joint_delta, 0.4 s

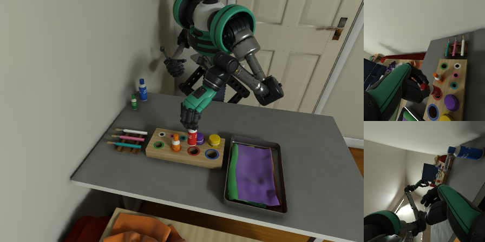R joints -15 38 -36 130 139 -35 -6, 215 54 165, -39 78 48, 85 51 -14, 18, tips 15 30 125, 21 63 125, 4 63 125, -13 63 121, -28 66 110. L joints -8 48 46 119 58 -91 2, 391 495 158, -1 1 -100, -99 -11 1, 11, tips 15 -34 124, 21 -58 125, 3 -61 125, -13 -55 122, -27 -57 109. Torso joints 246. Base. Camera 685 1016 630, -35 -71 -61, -90 43 1

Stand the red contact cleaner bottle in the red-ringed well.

Rt500500500i500500500m500500500r500499500l500499500 L488484501479489525468489t500486495i499506498m501507497r500500500l500499500 B500500500
